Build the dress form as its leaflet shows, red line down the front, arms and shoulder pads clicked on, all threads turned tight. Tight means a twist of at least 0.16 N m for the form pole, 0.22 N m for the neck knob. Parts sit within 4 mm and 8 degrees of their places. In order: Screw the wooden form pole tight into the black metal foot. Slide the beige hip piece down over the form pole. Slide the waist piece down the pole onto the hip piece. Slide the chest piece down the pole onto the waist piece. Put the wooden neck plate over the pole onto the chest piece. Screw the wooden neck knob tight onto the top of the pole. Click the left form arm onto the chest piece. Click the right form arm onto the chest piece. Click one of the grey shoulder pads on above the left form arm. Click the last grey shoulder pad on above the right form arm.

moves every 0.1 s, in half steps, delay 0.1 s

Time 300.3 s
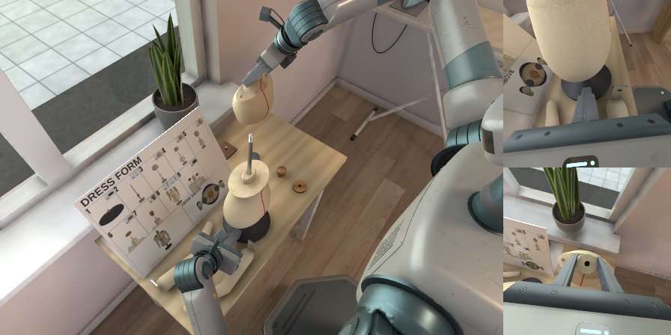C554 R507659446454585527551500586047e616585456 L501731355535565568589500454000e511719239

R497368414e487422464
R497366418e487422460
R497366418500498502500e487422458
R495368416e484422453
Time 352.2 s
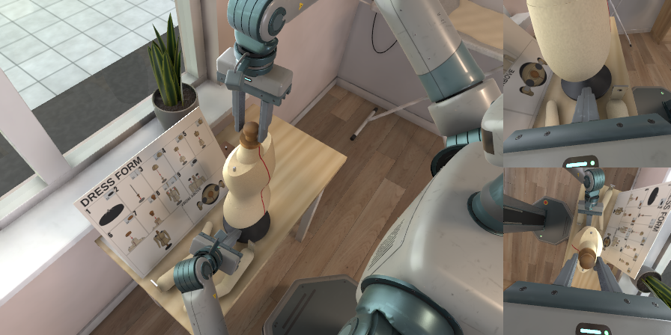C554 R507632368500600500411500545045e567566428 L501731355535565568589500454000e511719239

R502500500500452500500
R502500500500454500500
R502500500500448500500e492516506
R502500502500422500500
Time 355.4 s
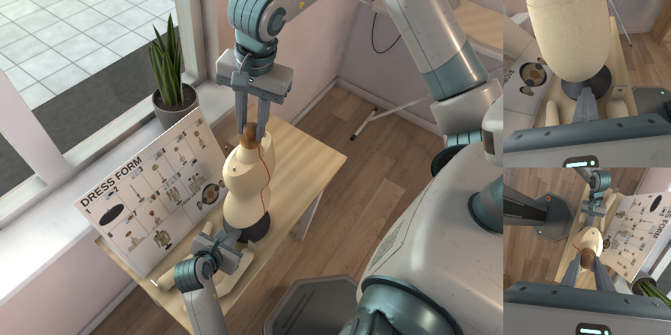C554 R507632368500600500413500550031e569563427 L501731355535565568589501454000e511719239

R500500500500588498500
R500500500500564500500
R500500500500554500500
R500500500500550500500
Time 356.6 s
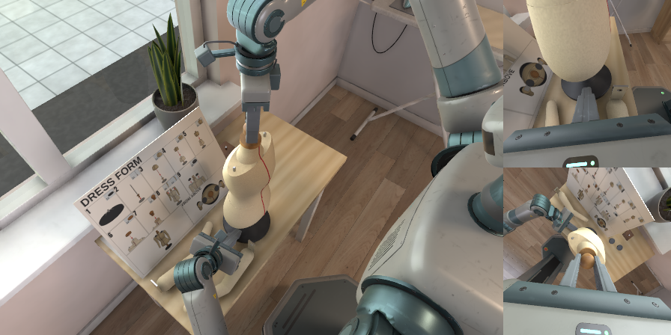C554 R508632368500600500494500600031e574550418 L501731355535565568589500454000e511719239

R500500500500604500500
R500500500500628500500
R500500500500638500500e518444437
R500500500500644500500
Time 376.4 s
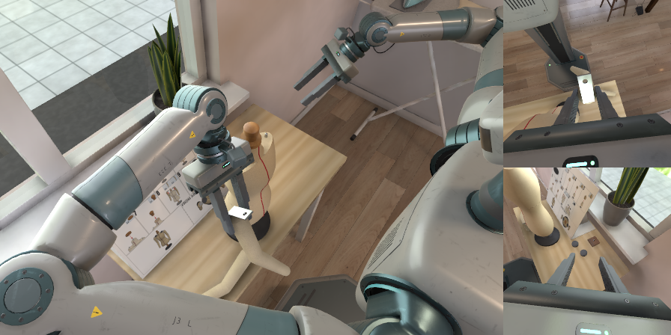C554 R545670442435574483475500597059e673615450 L504656328522592468428493431039e446604275

L604432574525556519500e567412638
L601434579527558517500e574420631
L599436587530558515500e580430625
L597440595530560513500e584440617
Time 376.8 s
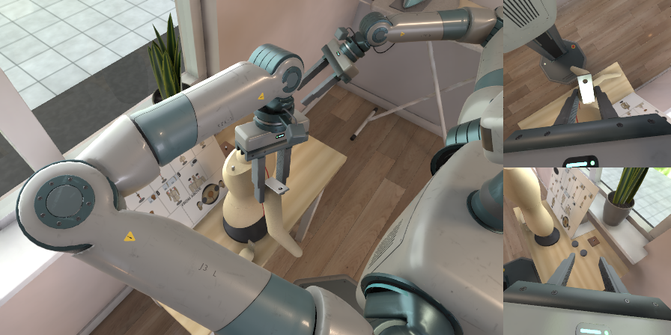C554 R545670442435574483475500597059e673615450 L520646341502597476411491455039e455588296

L590448607532562511500e582454607
L580454619536564509500e575470595
L564464630538566507500e559490578
L547476638540566503500e540514563
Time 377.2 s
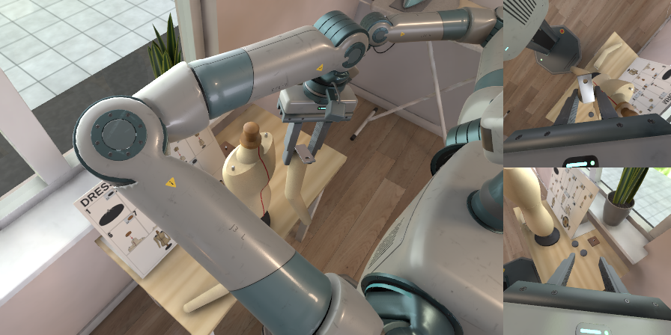C554 R545670442435574483475500597059e673615450 L532638356491599492402490482039e468580314

L525492641540566499500e516540547
L505506638538568497500e493562530
L484522630534570495500e475582515
L468534617528570495500
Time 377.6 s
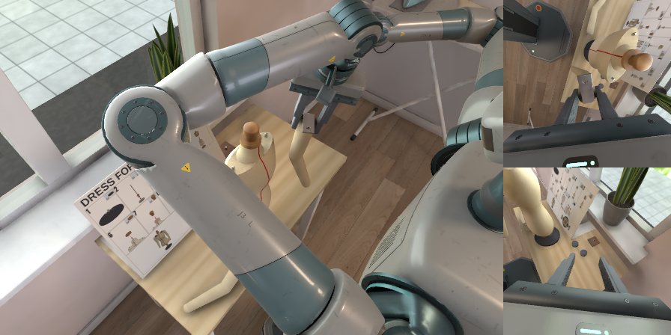C554 R545670442435574483475500597059e673615450 L538636380493598518403489520039e473583323

L457544591520566495500
L450550562512558496500
L449552526506544498500
L452552498502528500500
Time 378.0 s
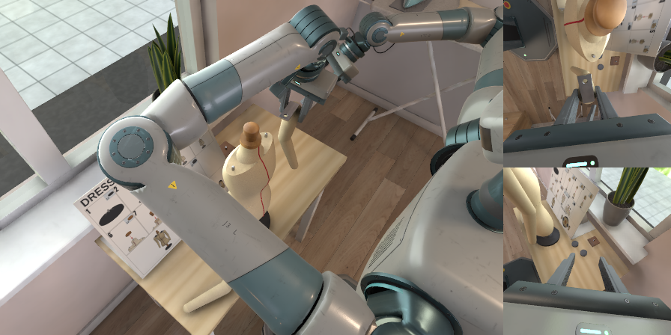C554 R545670442435574483475500597059e673615450 L532643395504596528415488551039e467597323

L463544481
L473534475500506500500
L485520479
hold
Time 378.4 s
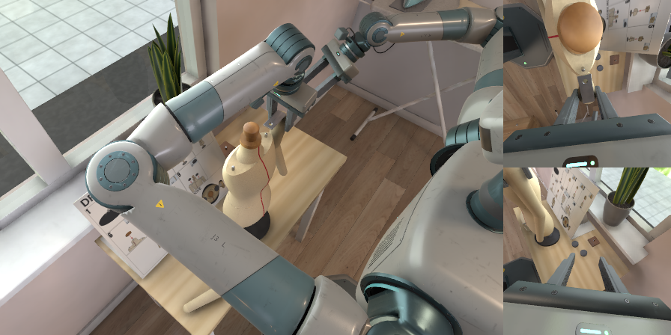C554 R545670442435574483475500597059e673615450 L526650393506596529420487559039e462605318

hold
hold
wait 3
L498498494
hold
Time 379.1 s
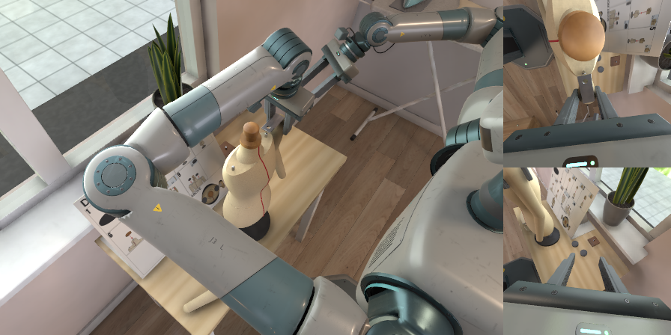C554 R545670442435574483475500597059e673615450 L525651392506596528420488559039e461606317

hold
hold
hold
L498500496
L498504496500502502500
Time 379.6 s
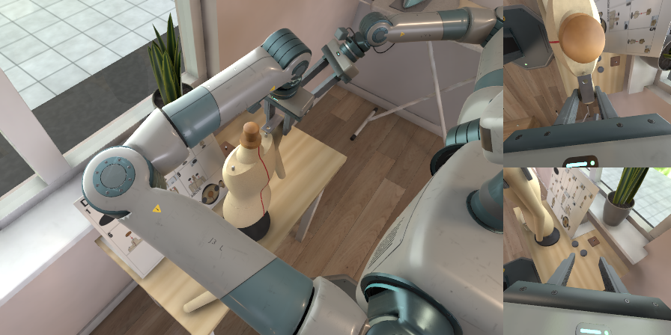C554 R545670442435574483475500597059e673615450 L525651392506596528420488559039e461606316

L496508496
L498512496
L498512496502502502500
L498512496
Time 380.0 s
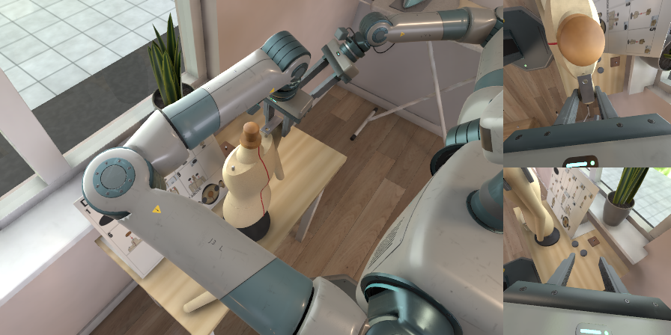C554 R545670442435574483475500597059e673615450 L524653392506596528421487560039e460607316

L498512496
L500512498
L500512498
L502512498
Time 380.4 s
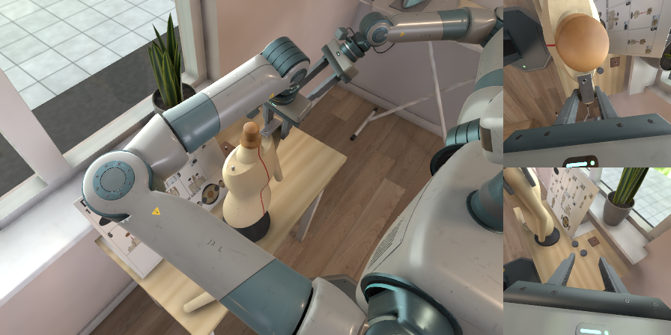C554 R545670442435574483475500597059e673615450 L524654392505596529421486560039e460608316

L502514496
L500514496
L500510496
hold
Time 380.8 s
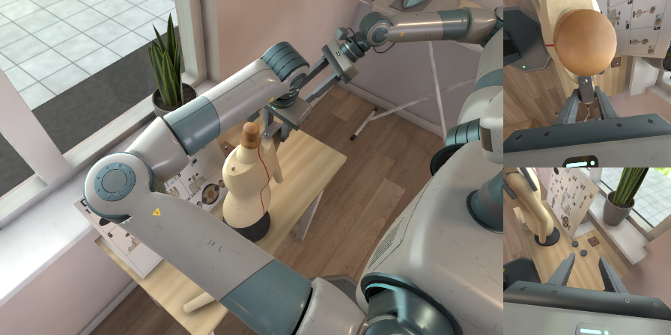C554 R545670442435574483475500597059e673615450 L524657392505596529421486560039e460610316

hold
L500500498500500500523
hold
hold
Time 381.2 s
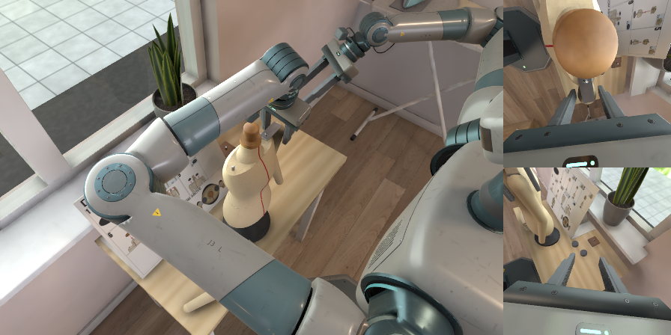C554 R545670442435574483475500597059e673615450 L524658392505596528421487560054e460610316

hold
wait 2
L500476492
L498454486
L495428478498500500500
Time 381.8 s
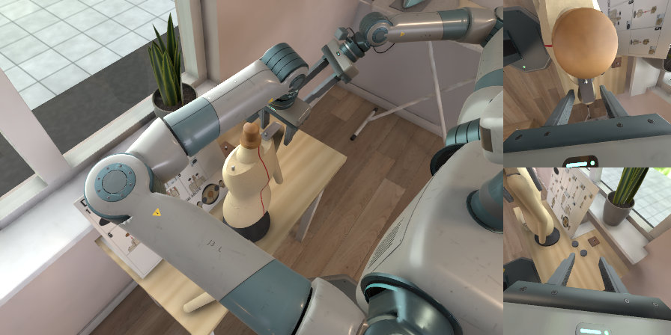C554 R545670442435574483475500597059e673615450 L524657392505596528421487560062e460610316

L491420472494500502500
L483434465484498503500
L475456461472498505500
L469476459464496507500
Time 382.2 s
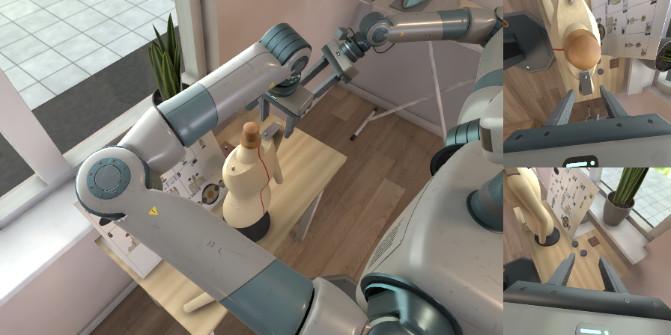C554 R545670442435574483475500597059e673615450 L523647388505597526421488560062e460603314

L467488461462496507484
L473492467468496507500
L481496473476498505500
hold
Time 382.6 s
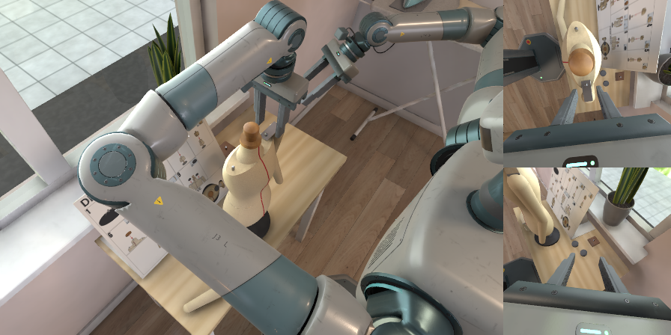C554 R545670442435574483475500597059e673615450 L518644383502600507420497560046e462598316

L494498490
L498498494498500502500
L498498496
hold
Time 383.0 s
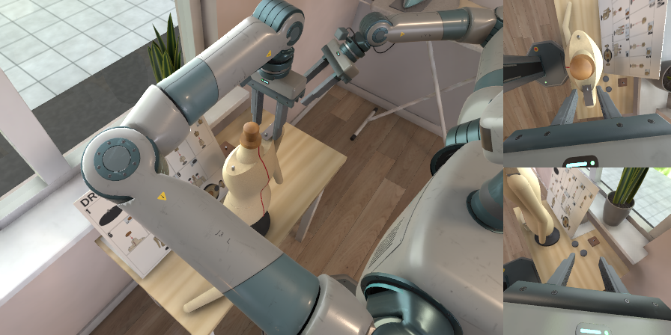C554 R545670442435574483475500597059e673615450 L517644381500600501420500560046e463597317

hold
L500504496500500500464
L500510496
L500514496
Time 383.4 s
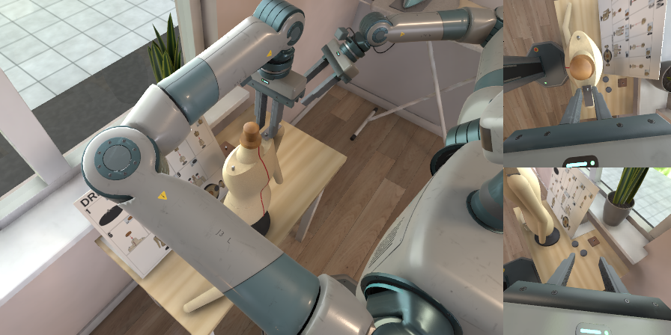C554 R545670442435574483475500597059e673615450 L517644381500600500420500560025e463597317

L498516498
L500518498
L500520496498500500500
L500520496
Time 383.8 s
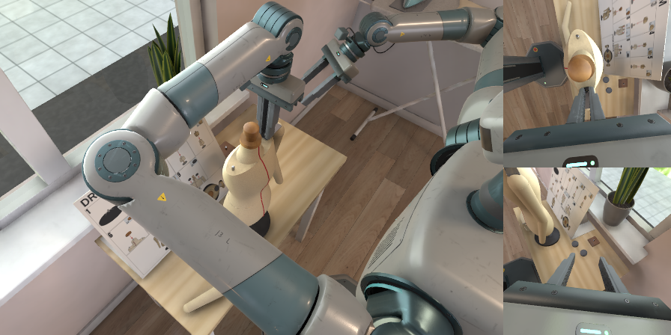C554 R545670442435574483475500597059e673615450 L516647381500600500420500560010e463598317

L500520496
L500520496
hold
hold
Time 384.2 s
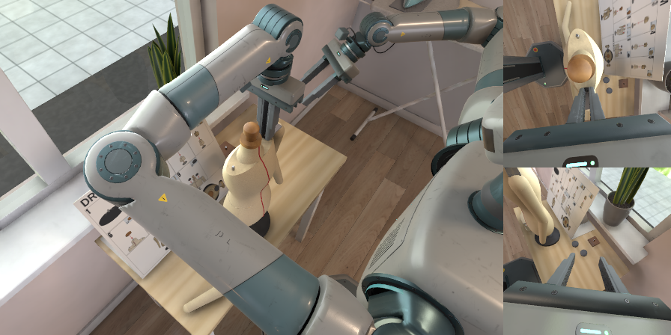C554 R545670442435574483475500597059e673615450 L517647381500600500420500560010e463599318

hold
L508502486500498500500e500490496
L517486471498494502500e502482496
L536484439496484504500e502468490
L551486406492474504503
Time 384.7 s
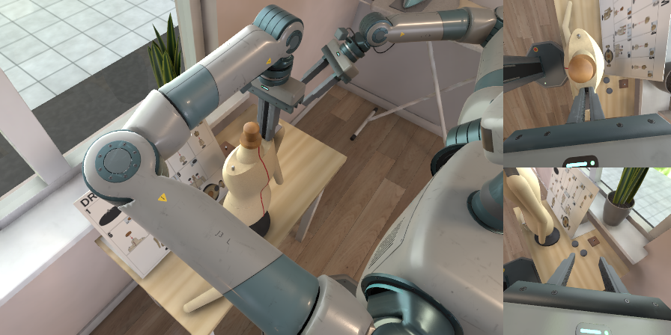C554 R545671442435574483475500597059e673615450 L517647380500600500420500559010e463598317

L552496378492470506500
L539510361490470504510
L503528360492476504500
L471542365494484502508e447520416
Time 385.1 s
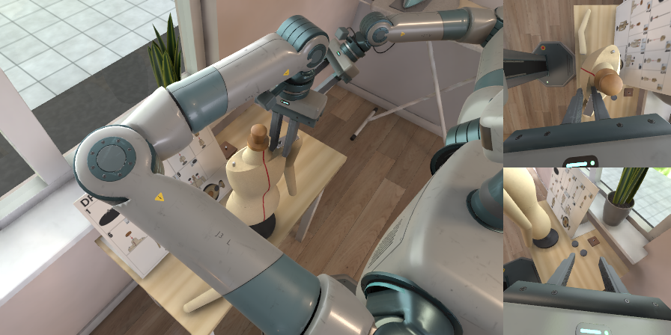C554 R545670442435574483475500597059e673615450 L524646368498600497413499549021e462593314

L448546372e441532400
L438550378496496500509e440540388
L434560386498500500500e442556382
L434572394498502500507e446568380
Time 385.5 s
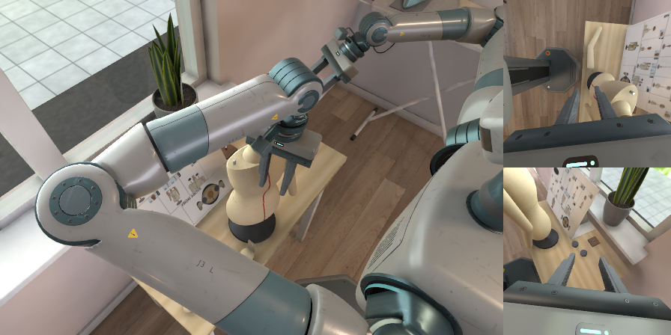C554 R544670442435574483475500597059e673615450 L519653345497600494409499541038e454597299

L435586408498506500500e454580386
L441602422498506500507e463592399
L448616440498508500500e471600411
L455626456500510500506e480606427
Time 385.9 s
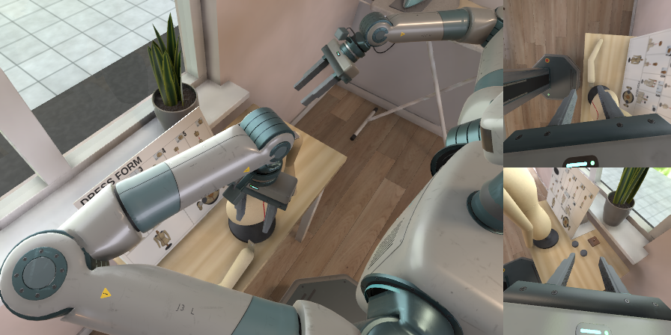C554 R545670442435574483475500597059e673615450 L509666330497600494410500543052e446608281

L461632471500512500500e490608440
L467634481500514500506e498606452
L470638487500512500500e500604452
L474638489500512500500e505598458
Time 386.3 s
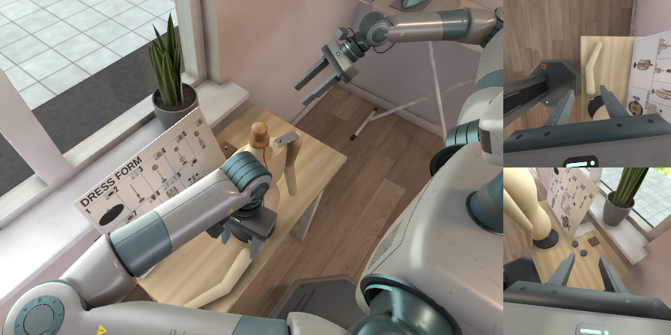C554 R545670442435574483475500597059e673616450 L502686324497600493412500548064e444625270

L478632489
L484622489502506502500
L490596492
L494570494
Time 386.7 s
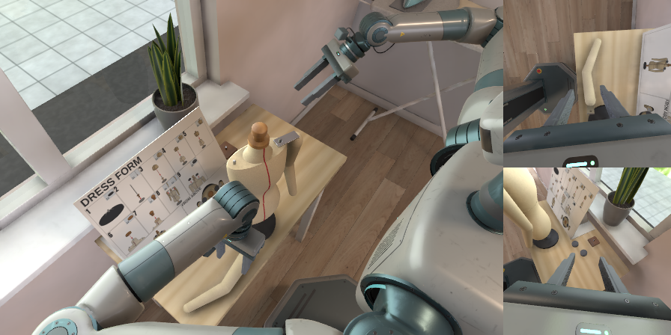C554 R545670442435574483475500597059e673615450 L499707323497600493415501553064e445640264

L498540496
hold
L500506498
hold
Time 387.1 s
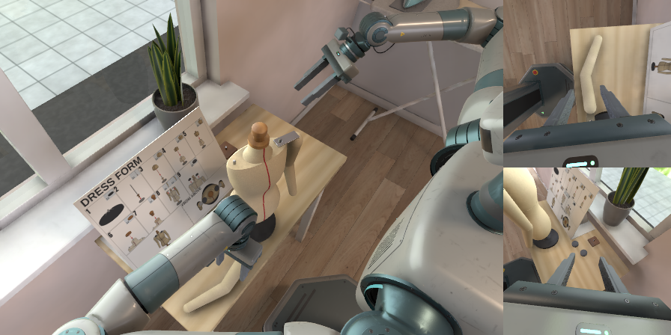C554 R545670442435574483475500597059e673615450 L498716323496600494415500553064e446646262

hold
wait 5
L502516498
L502534498
L502556496
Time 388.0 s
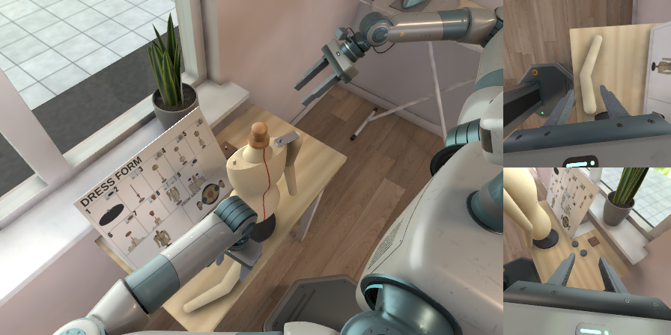C554 R545670442435574483475500597059e673615450 L498717323496600494415500553064e446646262

L500568496
L498572494
L498572494
L498560494
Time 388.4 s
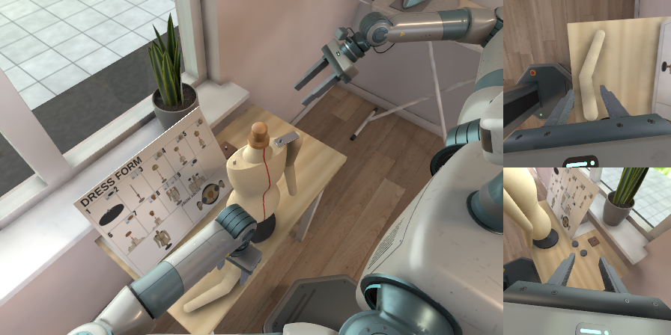C554 R545670442435574483475500597059e673615450 L498727322496600494415500553064e448652261

L498546496
L498528496
hold
hold
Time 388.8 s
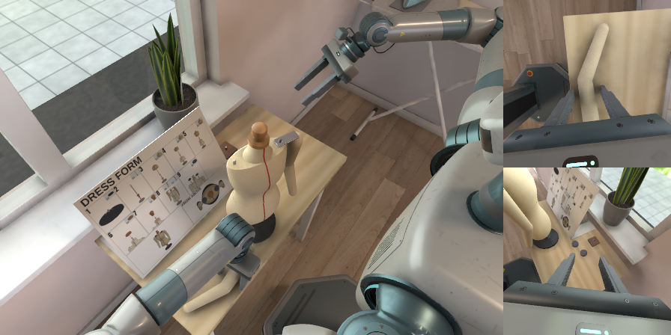C554 R545670442435574483475500597059e673615450 L498735322496600494415500553064e449657259

hold
hold
L502498498500500500460
L502498498500500500460
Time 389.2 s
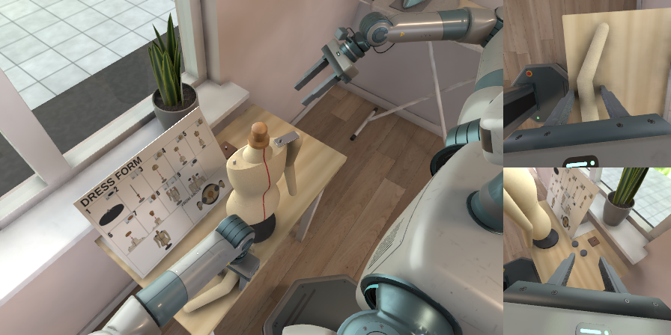C554 R545670442435574483475500597059e673615450 L498736322496600494415500553064e449657259

L502498498500500500460
L500498498500500500490
L500500498500500500490
L500500498500500500490
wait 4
L498486494500494500500
L494476490500486500500
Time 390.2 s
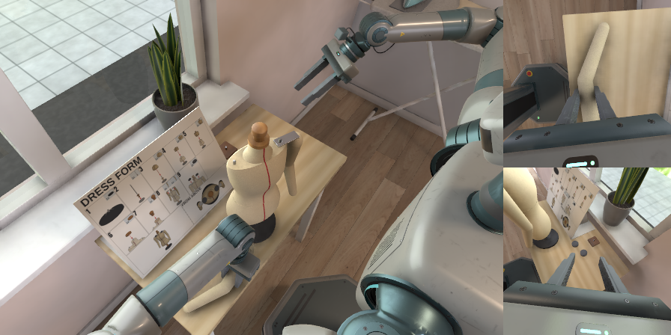C554 R545670442435574483475500597059e673615450 L498736322496600494415500553035e449657259

L487472482500468500500
L479478473500450500500
L471486465500430500500
L469490465500418500500
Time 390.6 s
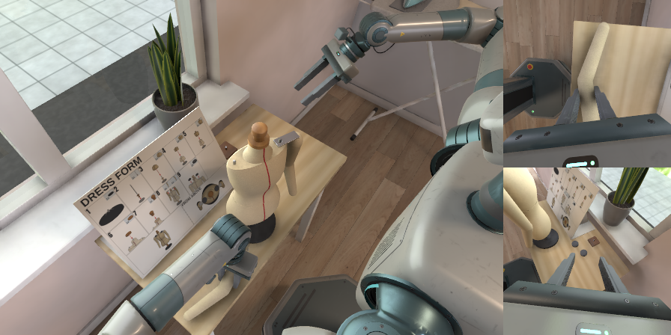C554 R545670442435574483475500597059e673615450 L496732320497600493409500541035e449655256

L469492469500412500500
L471494477500408500500
L473494483500408500500
L472496489500408500500
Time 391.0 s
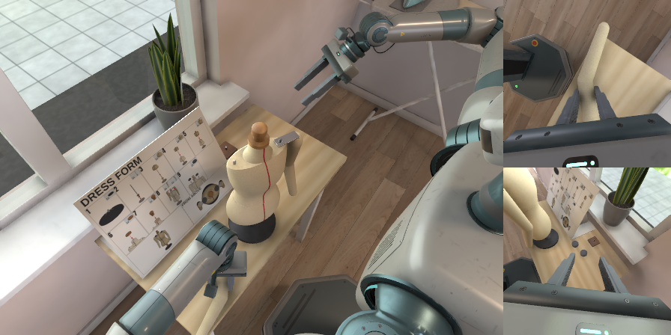C554 R545670442435574483475500597059e673615450 L491731315501600493400500491035e450655247

L476496495500408500500
L478496497500408500500
L478496503500406500500
L478498505500406502500e503500480
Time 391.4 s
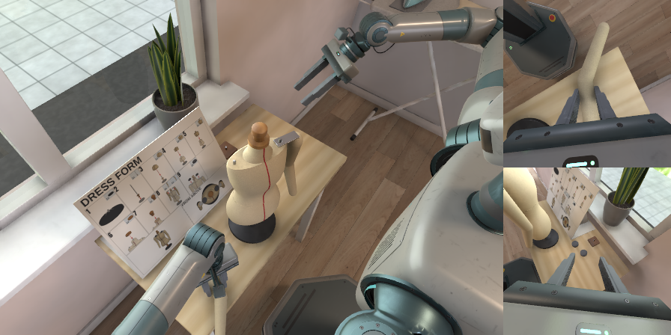C554 R545670442435574483475500597059e673615450 L487731314505600494417500444035e451656241

L480498509500406500500e505504484
L482500511500408500500
L481500515502408500500
L481500517502408500500
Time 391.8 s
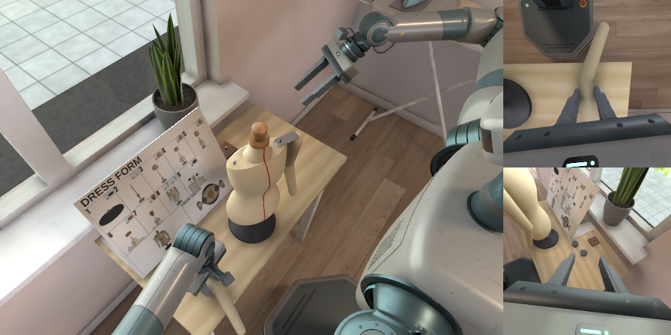C554 R545670442435574483475500597059e673615450 L484731316507600497455500411035e452657238

L483500517500406500500
L483502519500406500500
L483502521500406500500
L483504521500408502500
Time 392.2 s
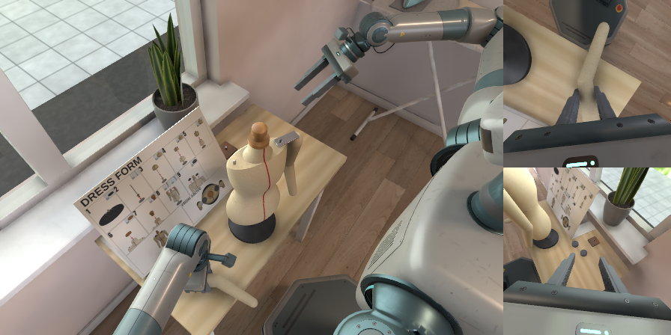C554 R545670442435574483475500597059e673615450 L481731319508600500505500400035e453659237

L483502521500412500500
L485502518500420500500
L487502516502432500500
L490502514502444500500
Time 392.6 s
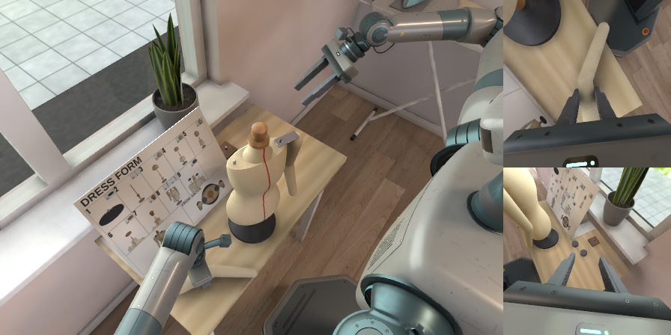C554 R545670442435574483475500597059e673615450 L478732322507600504549500413035e454663237

L492502510500458500500
L494500506500470500500
hold
hold
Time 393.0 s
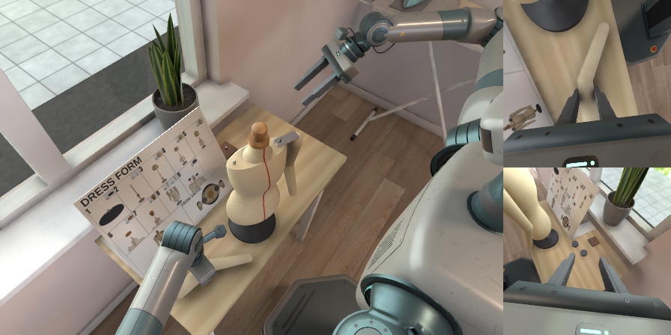C554 R545670442435574483475500597059e673615450 L477732324506600505568500427035e455664237

hold
hold
L502506498
L502512498
L500520498
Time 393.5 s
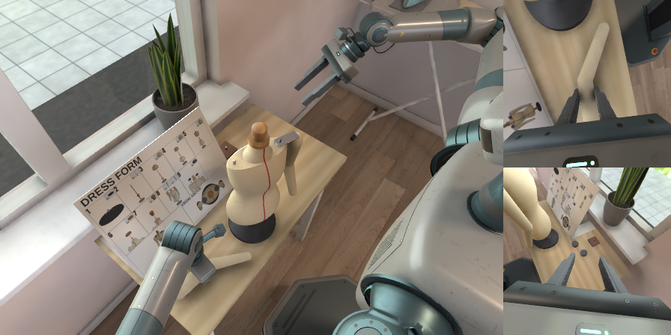C554 R545670442435574483475500597059e673615450 L477732324505600505569500428035e455665237

L500520498
hold
L502508498
hold
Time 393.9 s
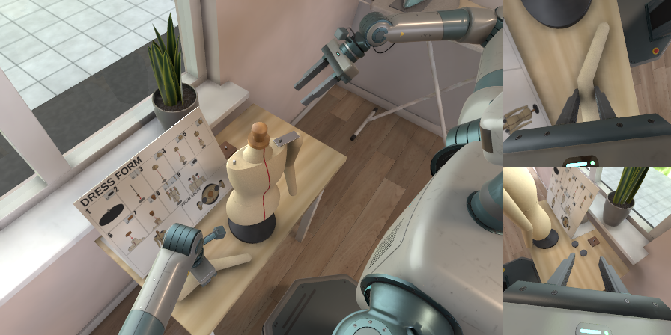C554 R545670442435574483475500597059e673615450 L477735324505600505569500428035e456666237

L502500498500498500529
hold
hold
L500498498500500500500
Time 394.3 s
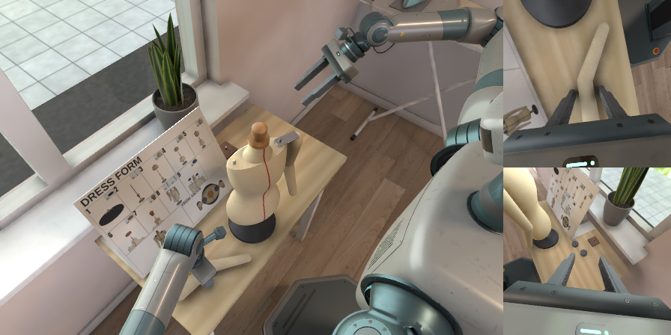C554 R545670442435574483475500597059e673615450 L477736324505600505570500428064e456666237

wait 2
L498498496506500494500
L494496494515500484500
L490494488527500473500
L485490483537500461500
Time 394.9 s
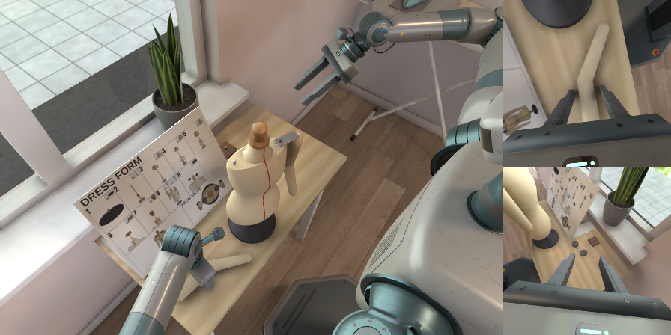C554 R545670442435574483475500597059e673615450 L477736324508599507570500428064e456666235

L483486479544500453500
L479482479548500450500
L477480479550498448500
L475484479552498448500
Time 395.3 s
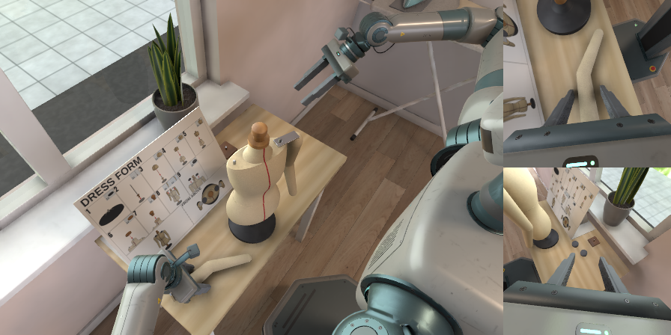C554 R545670442435574483475500597059e673615450 L475735321527593524569499428064e460662219

L475488481552496448500
L477494481552498448500
L477498481552498448500
L479500481552498450500e528560507
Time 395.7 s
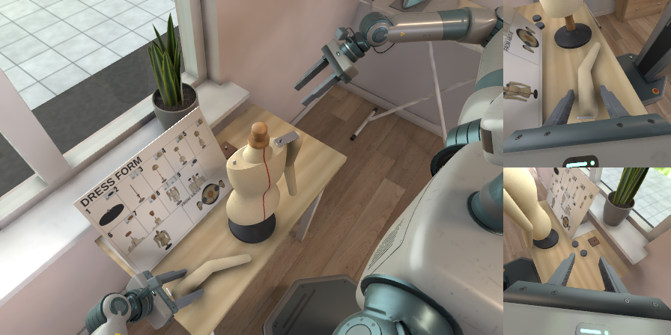C554 R545670442435574483475500597059e673615450 L471733318550572547570499428064e466662208

L481500483548498454500
L482498485541498461500
L486498488531498471500
L490498492523498481500
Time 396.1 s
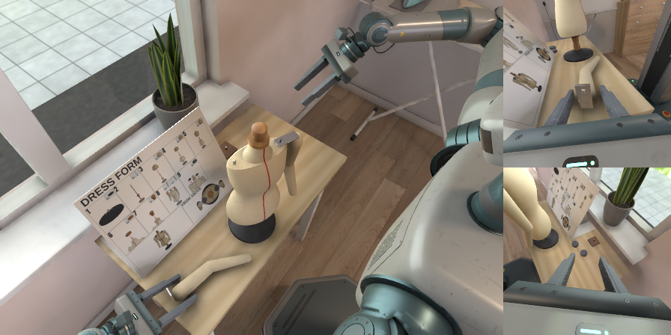C554 R544670442435574483475500597059e673615450 L467733315566539564570499428064e470672210

L496498494512500488500
L500498496506500494500
hold
L502498498
